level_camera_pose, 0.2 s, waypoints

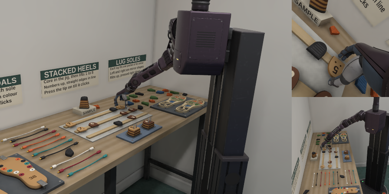R -121 573 1623, 0 100 -1, -84 0 54, 59, tips 12 3 105, 20 75 105, 5 74 105, -9 34 55, -18 32 50. Base. Camera 601, 2 30 95, 100 -5 0
R470643656500600499416500554059t500500500i500500500m500500500r500500500l500500500 B500500500

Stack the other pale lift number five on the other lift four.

R470645656500600499415500553052t500504500i500495500m500495500r500500499
